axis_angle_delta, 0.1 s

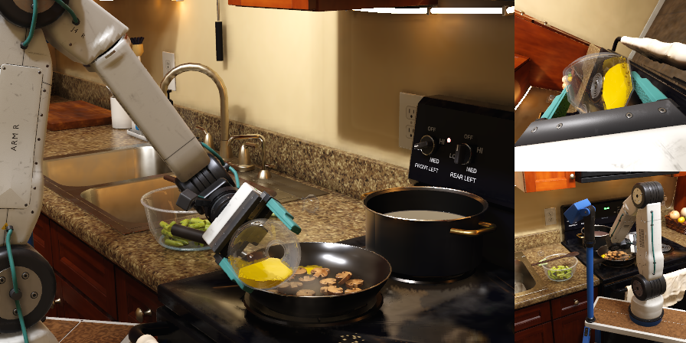R 627 47 134, 63 -72 -28, -60 -23 -77, 102. Camera 881 -1125 559, -22 95 -24, 98 22 -2

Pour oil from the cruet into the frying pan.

position: 3.4 -1.0 0.2; rotation: -0.82 0.04 0.58 0.9; gripper: 9.2
